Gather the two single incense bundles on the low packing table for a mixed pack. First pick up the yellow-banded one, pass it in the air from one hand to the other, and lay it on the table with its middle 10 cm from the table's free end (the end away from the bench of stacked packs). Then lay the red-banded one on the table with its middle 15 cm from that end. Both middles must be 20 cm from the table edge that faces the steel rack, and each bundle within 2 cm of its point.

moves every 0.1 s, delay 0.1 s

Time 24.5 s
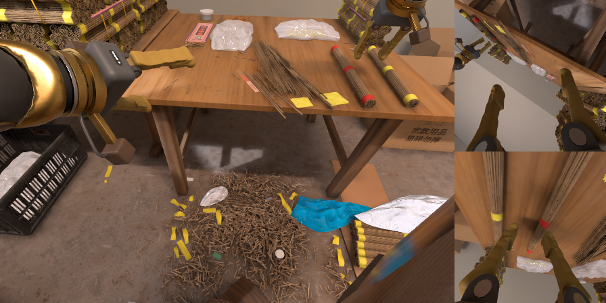C545 R596559396504593537401500511045e590450325 L481545330546540579430571505100e414499227 E460544

R482498495
R491498497499499500500
hold
hold
hold
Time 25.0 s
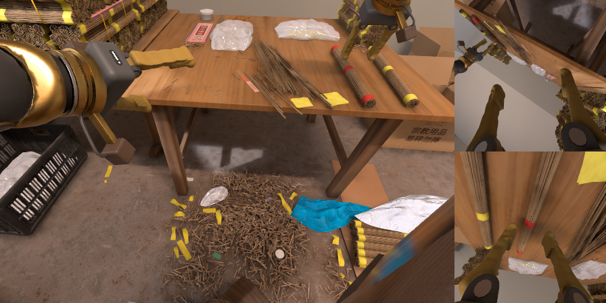C545 R589559395503594535400500509048e584447326 L481544330546540579430571505100e414499227 E460544

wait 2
R501502500
R502506501
R502513503
R502519505500500501500
R502523507
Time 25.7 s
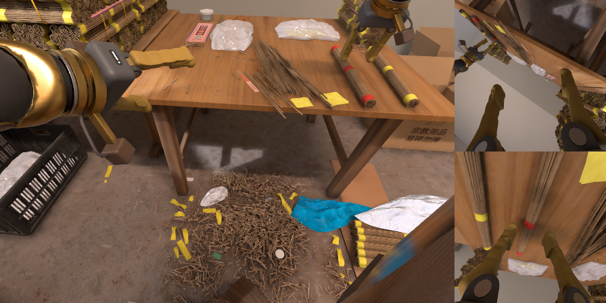C545 R589562396503594535400500509048e584452328 L481544330546540579430571505100e414499227 E460544

R502524507
R502519506500500500500
R502514503
hold
hold
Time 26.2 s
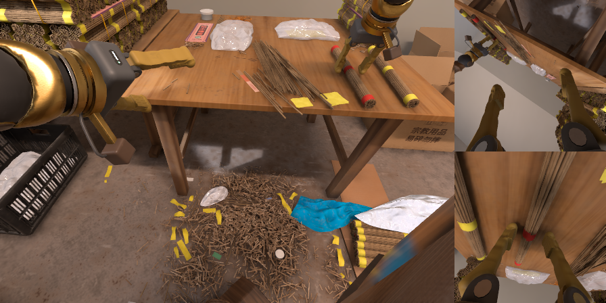C545 R590571398503594534400500509048e584461329 L481544330546540579430571505100e414499227 E460544

R501499499
R501498499500500500460
R501498499500500500460
R501498498500500500460
R501498498500500500469
